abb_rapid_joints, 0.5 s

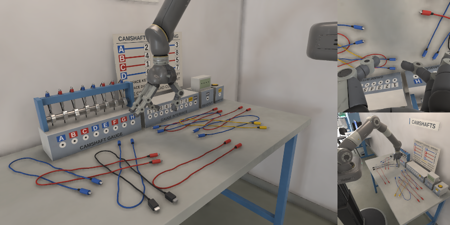R joints -40 59 -9 83 1 46 -74, 578 344 978, -1 -1 -100, 5 100 -1, 50, tips 0 -46 173, 30 121 161, 0 27 160, -30 121 161. Torso joints 986. Base. Camera -194 713 1255, 84 -43 -33, -46 -89 -4
MoveAbsJ [-40.0,59.2,-9.5,83.1,0.8,45.9,-74.2], vmax, fine, tool0;
g_MoveTo 49.7;
Set_thumb [0.0,-46.2,172.7];
Set_index [30.3,120.6,160.6];
Set_middle [0.0,26.7,160.2];
Set_ring [-30.3,120.6,160.6];
Set_torso [986.2];
Set_base [0.0,0.0,0.0];

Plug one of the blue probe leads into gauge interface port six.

MoveAbsJ [-44.9,72.6,-9.7,61.3,-1.9,55.0,-68.2], vmax, fine, tool0;
g_MoveTo 25.1;
Set_thumb [0.0,-28.6,158.4];
Set_index [30.3,124.3,157.2];
Set_middle [0.0,19.6,160.3];
Set_ring [-30.3,124.3,157.2];
